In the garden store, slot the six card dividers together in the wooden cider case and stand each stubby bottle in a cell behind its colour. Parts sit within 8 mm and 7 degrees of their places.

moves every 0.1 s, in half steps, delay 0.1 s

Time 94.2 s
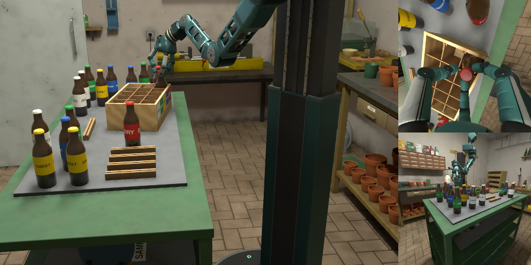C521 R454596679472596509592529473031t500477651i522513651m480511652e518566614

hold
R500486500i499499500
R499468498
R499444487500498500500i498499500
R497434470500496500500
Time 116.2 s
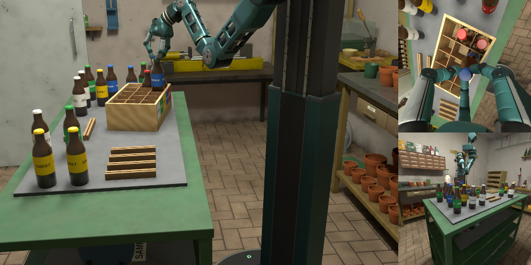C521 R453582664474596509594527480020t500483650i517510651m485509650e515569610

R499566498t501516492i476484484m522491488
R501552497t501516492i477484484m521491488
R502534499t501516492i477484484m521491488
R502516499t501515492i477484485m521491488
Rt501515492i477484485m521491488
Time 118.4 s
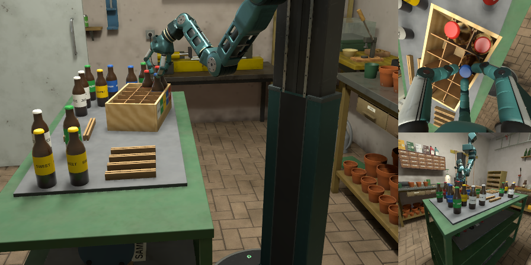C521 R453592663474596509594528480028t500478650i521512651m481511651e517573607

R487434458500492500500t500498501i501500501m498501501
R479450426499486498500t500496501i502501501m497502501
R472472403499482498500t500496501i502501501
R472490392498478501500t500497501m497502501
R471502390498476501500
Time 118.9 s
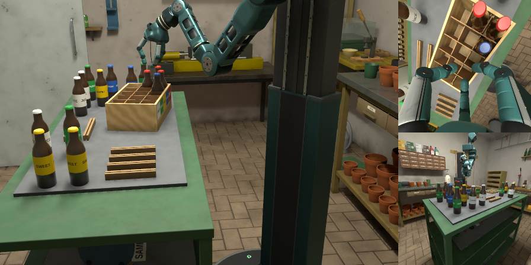C521 R447581644473596506596528493034t500474652i522513652m478513652e513574602

R471504390498476501500
R469506391498476501500
R470508393497474499500
R469508391498474501500
R469506391498474501500
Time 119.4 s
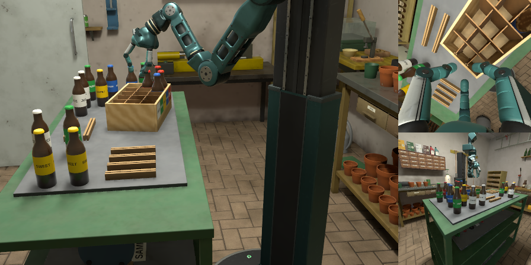C521 R440582615472596499595528514036t500474652i522513652m477513652e510578590

R471506390498472501500
R472506392498472501500
R470508393498472501500
R469508391498472501500
R469508391497474499500
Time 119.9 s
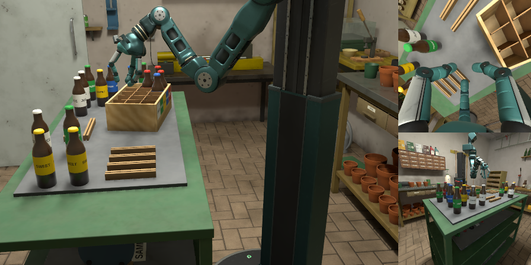C521 R432584585473596491588528538036t500474652i522513652m477513652e506580579

R469506391497474499500
R469506391498474501500
R469506391498474501500
R470506393498474501500
R470506393498474501500
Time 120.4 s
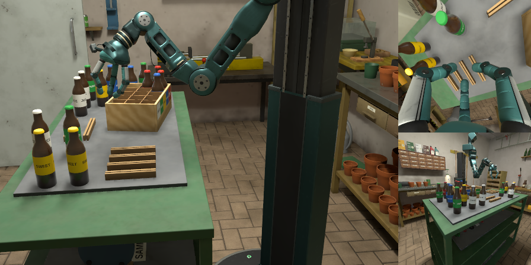C521 R424586556477596484577528557036t500474652i522513652m477513652e501578568

R471508390498474501500
R469506391498476501500
R469506391498478501500
R469506391498480501500
R471506395498480501500
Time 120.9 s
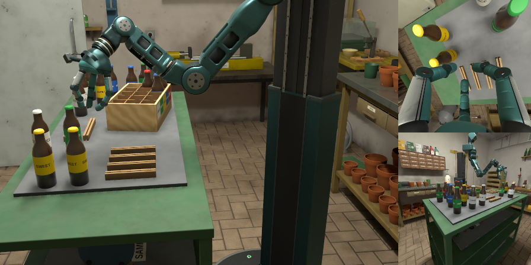C521 R416588527481596479563529572036t500474652i522513652m477513652e494573556

R472506398498480501500
R478504415498484501500
R484502441498490501500
R490500469
R497500488
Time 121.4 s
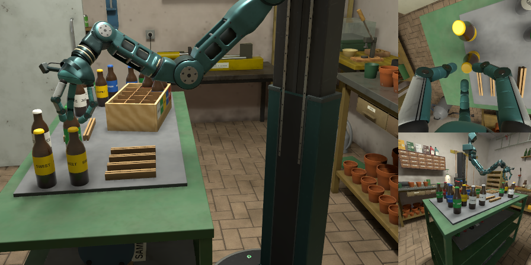C521 R411589508484596476554529579036t500474652i522513652m477513652e488567548

hold
R501500502
hold
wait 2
R501500502
hold
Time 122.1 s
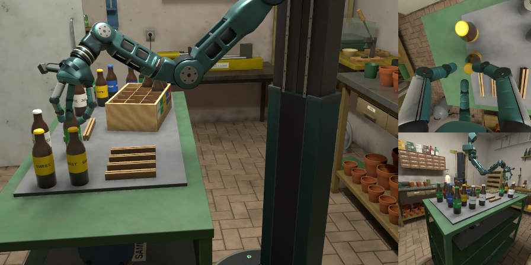C521 R411589508484596475554530579036t500474652i522513652m477513652e488568548

hold
hold
R500516500502498499500
R500532500
R502540499
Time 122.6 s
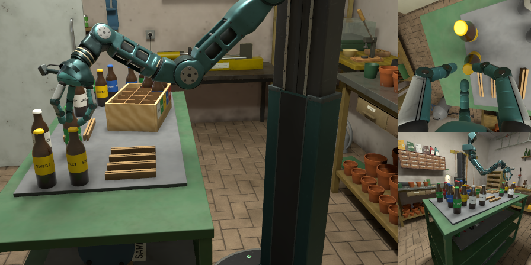C521 R411592508484596476554529579036t500474652i522513652m477513652e489568548

R502536499t500502500i499499500m502499500
R500524500t500507500i494496500m507496500
R500510500t500504500i498499500m502499500
R500502500t500507497i490494496m510494496
Rt500516492i479488488m522487487
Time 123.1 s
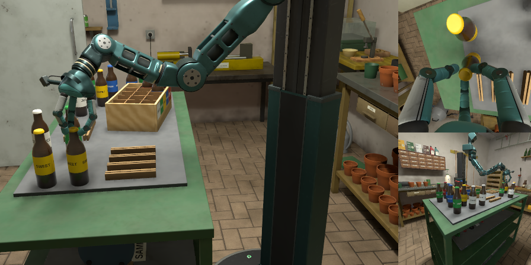C521 R411598508484596476554529579026t500480651i518511651m481511652e491570548

Rt500525486i469482478m532481477
Rt500524486i468482476m532481475
Rm532482476
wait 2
R502494499
hold
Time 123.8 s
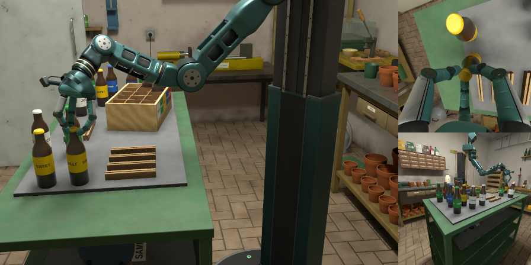C521 R411598508484596476554529579020t500483650i516509650m483510651e491570548

hold
hold
R501480502
R503462505
R506436522501504502500
